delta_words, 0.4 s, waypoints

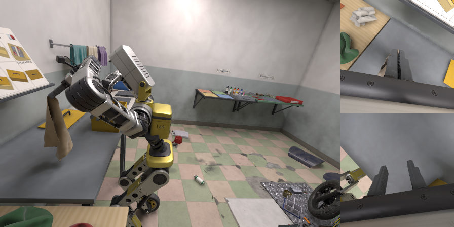R -408 416 878, -17 91 -39, -91 0 41, 39. L -470 222 639, -66 67 -35, -46 0 89, 2. Base. Camera 1400, 5 35 94, 99 -13 0

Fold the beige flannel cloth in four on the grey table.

R right 1 up 2 away 4 open 3 L right 2 away 4 tipaway 1 ccw 3 tipright 1 open 1 B500500500
